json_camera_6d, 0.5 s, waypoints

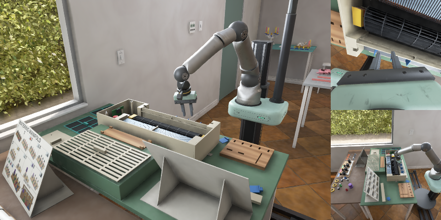R 120 19 1274, 18 86 47, -96 5 28, 29. Base. Camera 688, -2 -92 -40
{"arm": {"position": [0.120, 0.019, 1.274], "rotation": [-0.223, 0.502, -0.835, -0.958, 0.047, 0.284], "gripper": 0.029}, "base": [0.000, 0.000, 0.000]}

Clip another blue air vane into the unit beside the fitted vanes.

{"arm": {"position": [0.184, 0.055, 1.173], "rotation": [0.178, 0.378, -0.909, -0.945, 0.324, -0.050], "gripper": 0.049}, "base": [0.000, 0.000, 0.000]}
